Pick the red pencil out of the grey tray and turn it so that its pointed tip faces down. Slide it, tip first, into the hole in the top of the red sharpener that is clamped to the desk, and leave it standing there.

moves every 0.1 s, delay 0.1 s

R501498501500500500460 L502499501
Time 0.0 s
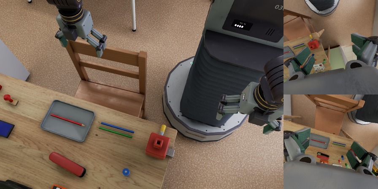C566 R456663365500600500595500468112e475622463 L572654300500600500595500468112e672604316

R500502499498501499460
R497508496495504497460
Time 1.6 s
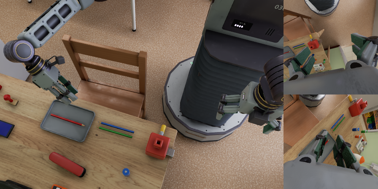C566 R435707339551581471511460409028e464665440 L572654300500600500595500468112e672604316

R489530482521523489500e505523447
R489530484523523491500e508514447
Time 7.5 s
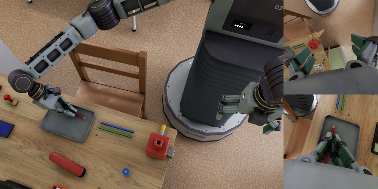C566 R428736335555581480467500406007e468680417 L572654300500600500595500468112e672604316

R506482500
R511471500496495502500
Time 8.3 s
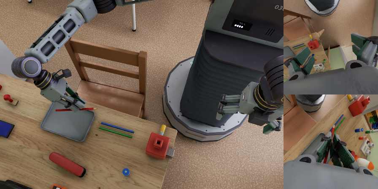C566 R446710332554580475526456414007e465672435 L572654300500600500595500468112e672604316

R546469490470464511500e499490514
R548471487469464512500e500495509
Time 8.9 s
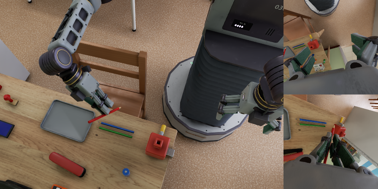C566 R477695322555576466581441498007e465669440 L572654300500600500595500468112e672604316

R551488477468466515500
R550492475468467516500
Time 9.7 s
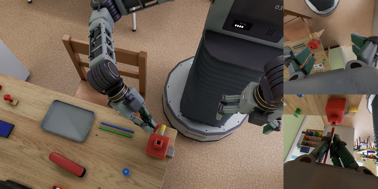C566 R511694304557568454561502579007e469686426 L572654300500600500595500468112e672604316

R513502496
R508500499
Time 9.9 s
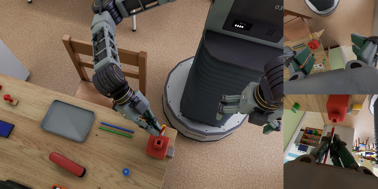C566 R513694303558568454560504580007e470687425 L572654300500600500595500468112e672604316

hold
hold
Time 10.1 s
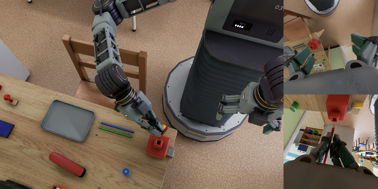C566 R515695303558567454560504580007e470687425 L572654300500600500595500468112e672604316

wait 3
R500500500
hold
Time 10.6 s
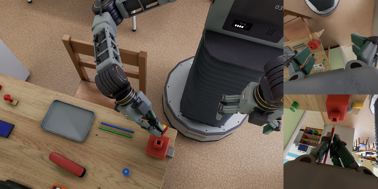C566 R514695303558567454560503580007e470687425 L572654300500600500595500468112e672604316

hold
R501498501
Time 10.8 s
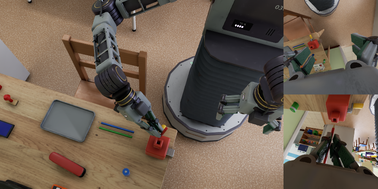C566 R514695303558567454560503580007e470687425 L572654300500600500595500468112e672604316

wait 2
R502500500
R502501499
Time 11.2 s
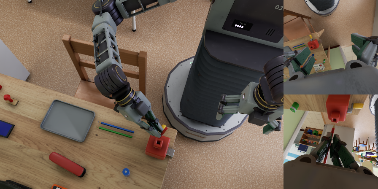C566 R514695303558567454560503580007e470687425 L572654300500600500595500468112e672604316

R503502498
R503503498
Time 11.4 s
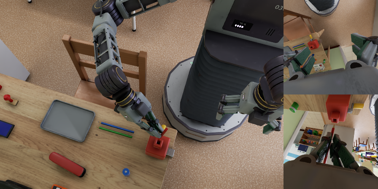C566 R514696302558567454560503580007e470688424 L572654300500600500595500468112e672604316

R503504498
R502503499
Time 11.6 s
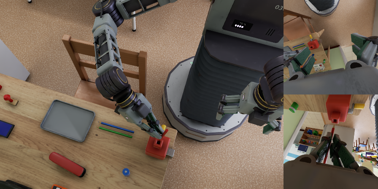C566 R515697302558568454560503580007e470688424 L572654300500600500595500468112e672604316

R502503500
R502504500
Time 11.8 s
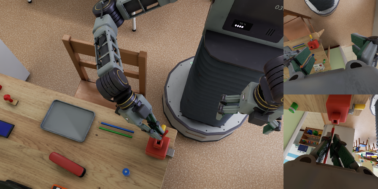C566 R515698301558568454560503580007e471689424 L572654300500600500595500468112e672604316

R501504500
R501504500
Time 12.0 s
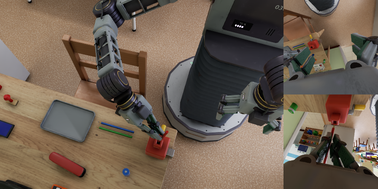C566 R515700301558567454560503580007e471689424 L572654300500600500595500468112e672604316

R501504501
R500504501
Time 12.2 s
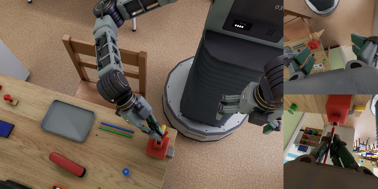C566 R515700301558567454560503580007e471690424 L572654300500600500595500468112e672604316

R500504501
R500504501
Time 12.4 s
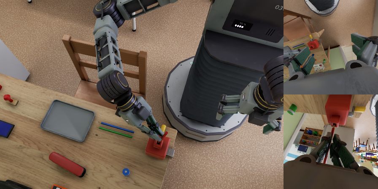C566 R515702301558567454560503580007e471690425 L572654300500600500595500468112e672604316

R501504501
R500504501
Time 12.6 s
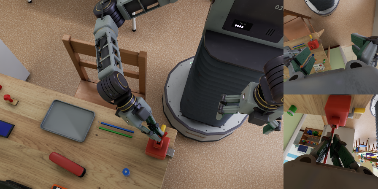C566 R515703301558567454560503580007e471690425 L572654300500600500595500468112e672604316

R500504501
R501504501
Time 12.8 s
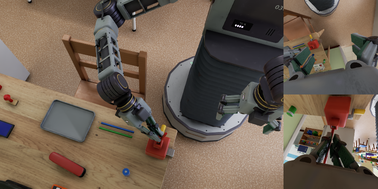C566 R515704301558568454560503580007e471690425 L572654300500600500595500468112e672604316

R501504501
R501504501
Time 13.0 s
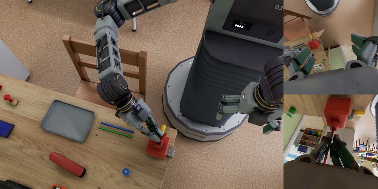C566 R514706301558567454560503580007e472691426 L572654300500600500595500468112e672604316

R501503501
R501503501
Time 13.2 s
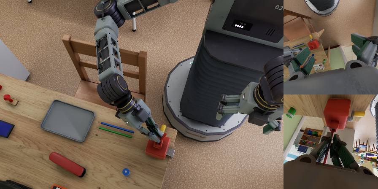C566 R514706301558567454560503580007e472691426 L572654300500600500595500468112e672604316

R500503501
R500502501
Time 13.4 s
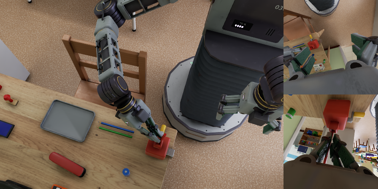C566 R514707301558567454560503580007e472691426 L572654300500600500595500468112e672604316

R501498501
hold
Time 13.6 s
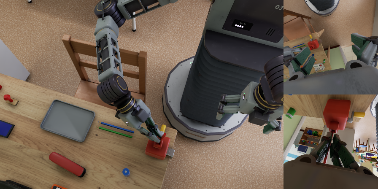C566 R514707302558567454560504580007e472691426 L572654300500600500595500468112e672604316

hold
hold
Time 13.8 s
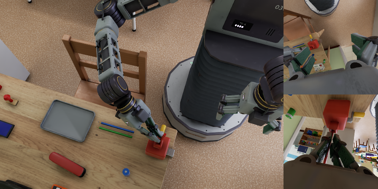C566 R514707302558567454560503580007e472691426 L572654300500600500595500468112e672604316

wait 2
R501498501500500500518
hold
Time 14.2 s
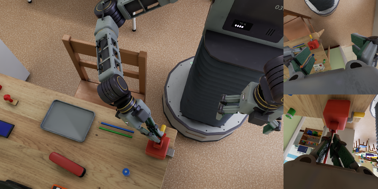C566 R514707302558567454560503580007e472691426 L572654300500600500595500468112e672604316

hold
hold
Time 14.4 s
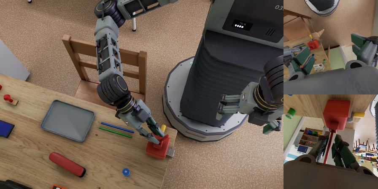C566 R514707302558567454560503580025e472691426 L572654300500600500595500468112e672604316

R501498501500500501519
R497497504
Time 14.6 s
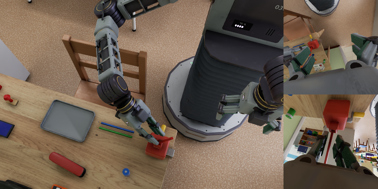C566 R514707302558567454560503580028e472691426 L572654300500600500595500468112e672604316

R492495508500500500536
R485490513
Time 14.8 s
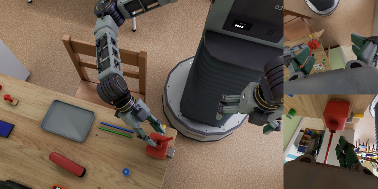C566 R513707302557568454560504580047e471691426 L572654300500600500595500468112e672604316

R479485517
R476481520
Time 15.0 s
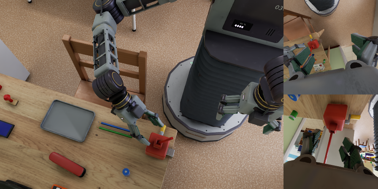C566 R508704306558568454560503580070e470687431 L572654300500600500595500468112e672604316

R476479520
R481481516
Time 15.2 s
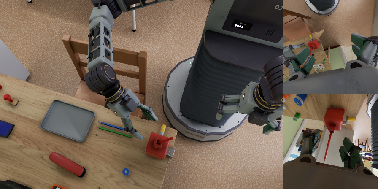C566 R502700311557568454560504580070e468683436 L572654300500600500595500468112e672604316

R488485511
R494491506
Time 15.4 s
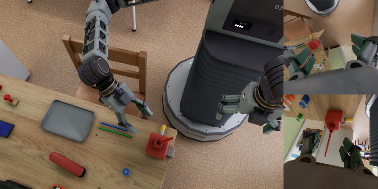C566 R499697313558568454560503580070e468680438 L572654300500600500595500468112e672604316

hold
hold
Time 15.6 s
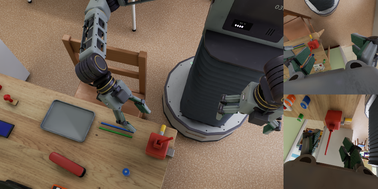C566 R499696313558568454560503580070e467680438 L572654300500600500595500468112e672604316

hold
hold
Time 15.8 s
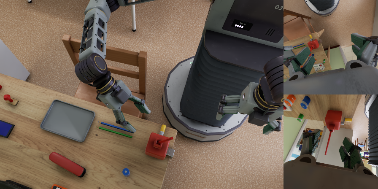C566 R499696313558568454560503580070e467680438 L572654300500600500595500468112e672604316

hold
hold
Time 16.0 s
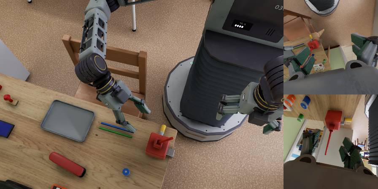C566 R499696313558568454560503580070e467680438 L572654300500600500595500468112e672604316

hold
hold
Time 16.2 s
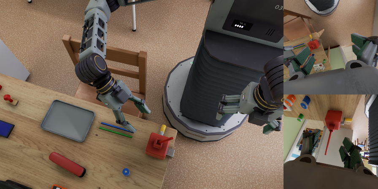C566 R499696313558568454560503580070e467680438 L572654300500600500595500468112e672604316

hold
hold
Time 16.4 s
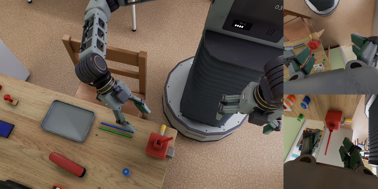C566 R499696313558568454560503580070e467680438 L572654300500600500595500468112e672604316

done
